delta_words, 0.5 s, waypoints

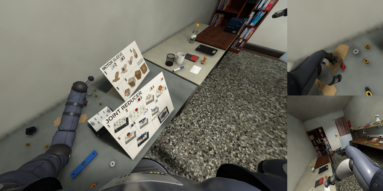R 441 69 372, -1 40 92, 94 -31 14, 96, tips 15 -12 123, 21 106 124, 4 106 125, -13 107 122, -28 104 102. L -427 590 414, -1 100 1, 94 2 -34, 42, tips 15 -18 124, 24 -75 125, 6 -75 125, -10 -40 66, -21 -39 60. Base. Camera 653, 0 79 62, 100 0 0

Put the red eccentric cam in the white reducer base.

R right 0 L left 6 down 6 away 6 ccw 22 close 1t500500500i500500500m500500500r499500500l500500500 B500500500
